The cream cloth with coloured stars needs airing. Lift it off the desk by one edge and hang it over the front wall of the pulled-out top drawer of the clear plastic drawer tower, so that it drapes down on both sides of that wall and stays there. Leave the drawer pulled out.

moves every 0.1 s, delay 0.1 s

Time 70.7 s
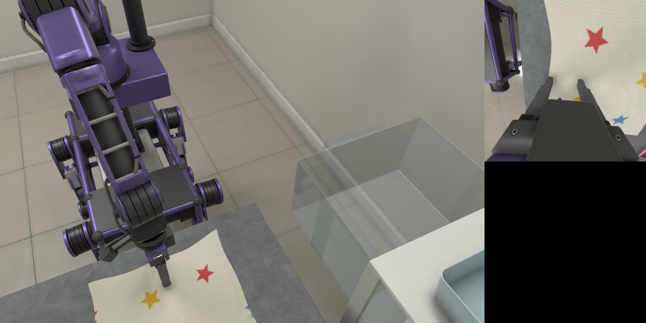C547 R456700349500600500547500411050e423575405

hold
hold
hold
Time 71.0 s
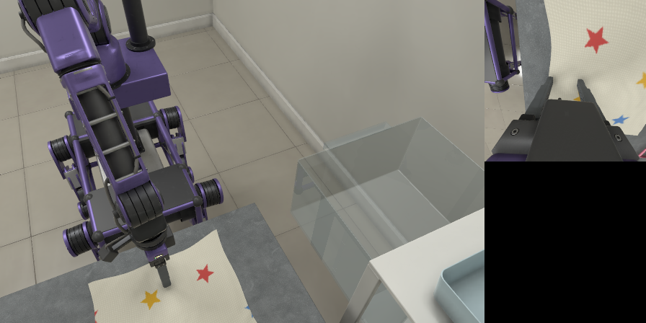C547 R457700349500600500547500411050e423575405

R500502500
hold
R500502500501500500500
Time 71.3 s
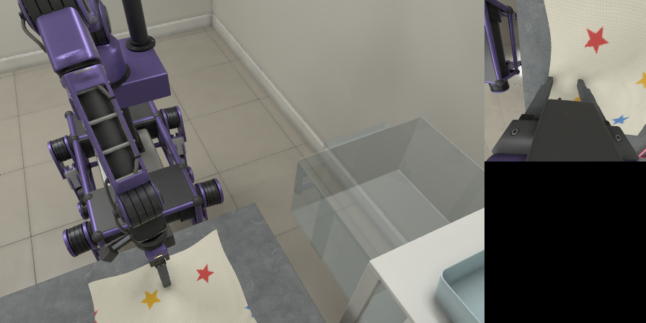C547 R457700349500600500547500411050e423575405

hold
hold
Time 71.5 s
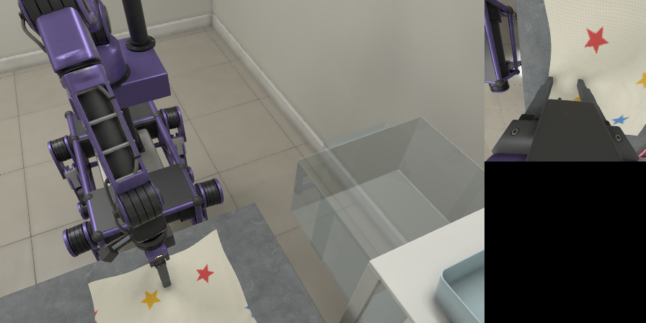C547 R457700349500600500547500411050e423576404

R500503501500500500492
hold
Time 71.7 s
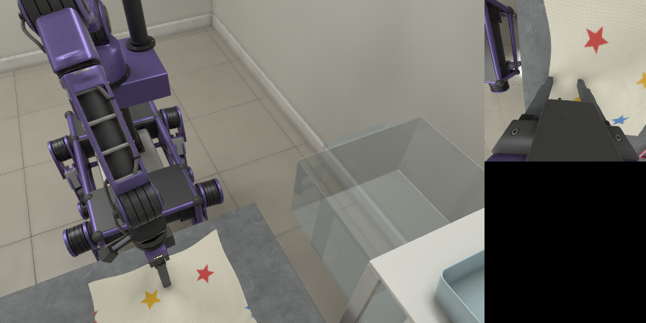C547 R457700349500600500547500411050e423575404

R500502500501501500490
R500503500501501500490
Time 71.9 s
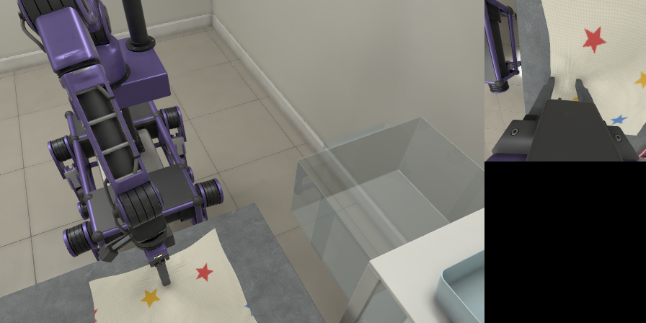C547 R457700349500600500546500411039e423576404

R499503501500501500490
R499503502500501500490
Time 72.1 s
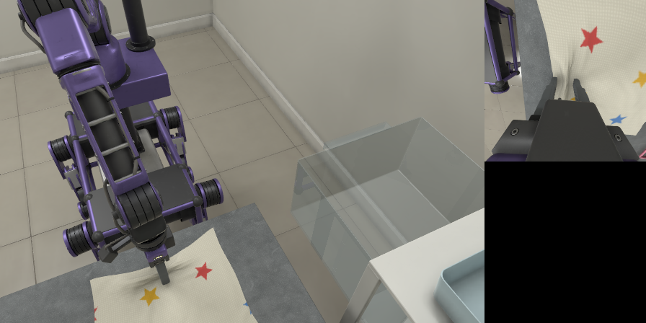C547 R457700349501600500546499411029e423575404

R499503501501501501490
R500503500501501501491
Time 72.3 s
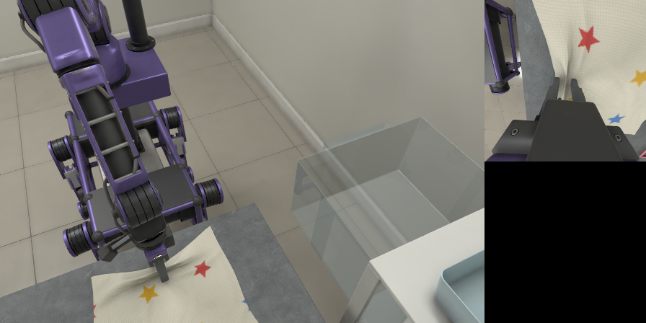C547 R457700349500600500545499411019e423576404

R500503500500501500491
R499503501500501500495
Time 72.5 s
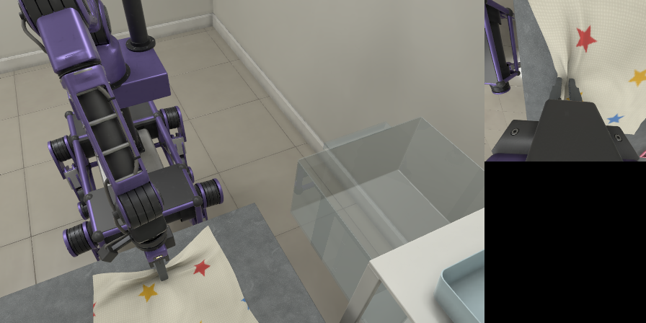C547 R457700349500600500544500410010e423576404

R499503501501501500495
hold
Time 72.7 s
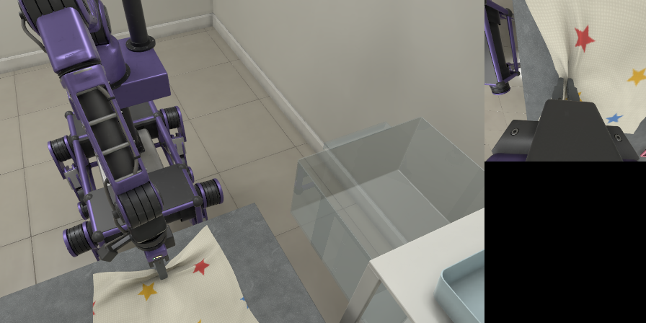C547 R457700349500600500544500410002e423576404

hold
R499503501500501500500
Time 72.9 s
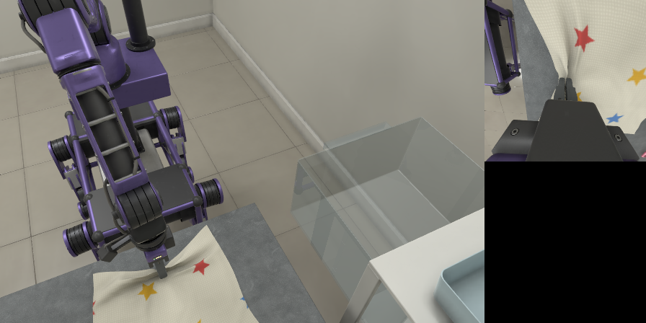C547 R457700349500600500543500410002e423576404

hold
hold
